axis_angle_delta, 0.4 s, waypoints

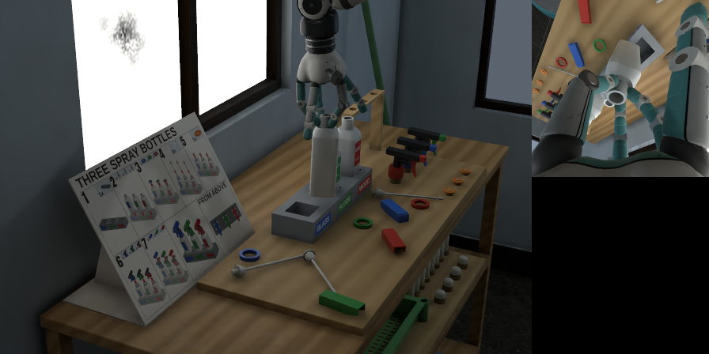R 645 68 272, -8 -4 -100, 97 -22 -7, 20, tips 0 -18 147, 100 -32 140, 9 13 146, -12 17 148, -94 -30 144. Base. Camera -51 1645 882, 43 -81 -40, -88 -47 1

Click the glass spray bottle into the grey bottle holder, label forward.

position: 3.5 3.9 -2.8; rotation: -0.15 -0.09 -0.99 24.7; gripper: 0.5; thumb: 0.0 2.3 -1.4; index: 0.0 0.0 0.0; middle: -1.1 -1.5 -1.1; ring: 1.3 -2.0 -1.3; little: 0.0 0.0 0.0
base: 0.0 0.0 0.0
